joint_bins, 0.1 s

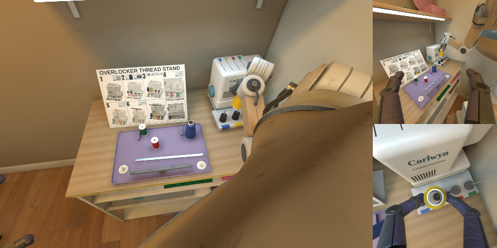R joints 5 13 47 108 29 -91 71, 268 -661 206, 27 -42 -87, -84 -55 0, 38, tips 0 -28 146, 0 27 146. L joints 26 44 -20 109 -62 29 134, 346 110 392, 1 -99 -14, -100 -1 -2, 126, tips 0 75 146, 0 -74 147. Torso joints 662. Base. Head -48 52. Camera 64 -57 725, 41 -46 -79, -74 -67 0

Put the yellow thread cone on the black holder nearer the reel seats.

128 129 128 127 128 128 128 47 128 128 128 128 128 128 128 128 128 128 128 128 128 255 128 128 128 128 128 128 128 128 128 128 128 128
